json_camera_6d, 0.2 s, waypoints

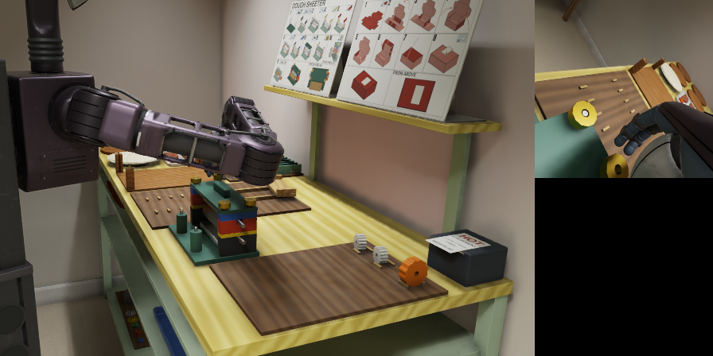R -132 -11 1336, 6 94 33, -70 -20 69, 36, tips 12 15 105, 20 64 106, 5 63 106, -8 34 55, -18 32 50. Base. Camera 486, 3 -96 -26
{"arm": {"position": [-0.132, -0.011, 1.336], "rotation": [-0.711, 0.276, -0.646, -0.700, -0.196, 0.686], "gripper": 0.036, "thumb": [0.012, 0.015, 0.105], "index": [0.020, 0.064, 0.106], "middle": [0.005, 0.063, 0.106], "ring": [-0.008, 0.034, 0.055], "little": [-0.018, 0.032, 0.050]}, "base": [0.000, 0.000, 0.000]}

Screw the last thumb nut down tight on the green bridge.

{"arm": {"position": [-0.138, -0.015, 1.341], "rotation": [-0.713, 0.167, -0.681, -0.701, -0.203, 0.684], "gripper": 0.036, "thumb": [0.012, 0.015, 0.105], "index": [0.020, 0.064, 0.106], "middle": [0.005, 0.063, 0.106], "ring": [-0.008, 0.034, 0.054], "little": [-0.017, 0.032, 0.050]}, "base": [0.000, 0.000, 0.000]}
